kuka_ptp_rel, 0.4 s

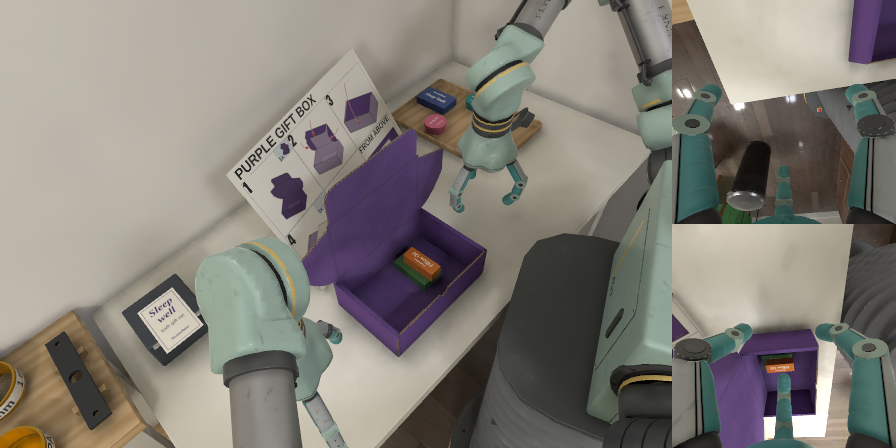R joints 142 39 -127 135 -83 78 112, 332 -183 155, 2 0 -100, -54 84 -1, 81, tips 0 -49 147, 42 24 147, -42 24 147. L joints 130 53 -105 108 -105 123 -79, 418 286 237, 0 0 -100, 0 -100 0, 142, tips 0 82 147, 71 -41 147, -71 -41 147. Torso joints 262. Base. Camera 225 422 798, 38 -53 -76, -89 -45 -13

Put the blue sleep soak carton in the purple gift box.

R: PTP_REL {A1 6.39, A2 19.25, A3 6.11, A4 3.61, A5 -6.23, A6 24.46, A7 -12.01}
R: GRIP(81.1)
L: PTP_REL {A1 -0.13, A2 -0.03, A3 -0.01, A4 -0.02, A5 -0.02, A6 -0.11, A7 0.06}
